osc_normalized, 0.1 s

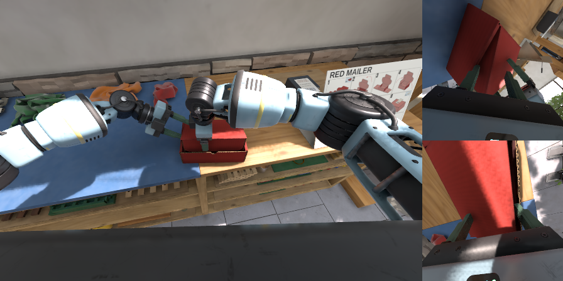R 528 11 106, 20 0 -98, -98 0 -20, 92. L 550 86 116, 0 -82 -57, 32 -54 78, 56. Base. Head -1 53. Camera 169 -2 557, 60 -2 -80, -3 -100 0

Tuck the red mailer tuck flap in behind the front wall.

[-0.023, -0.002, 0.007, 0.001, -0.008, 0.001, -0.67, 0.000, 0.000, 0.000, 0.000, 0.000, 0.000, -0.05, 0.000, 0.000, 0.000, 0.000, 0.000]
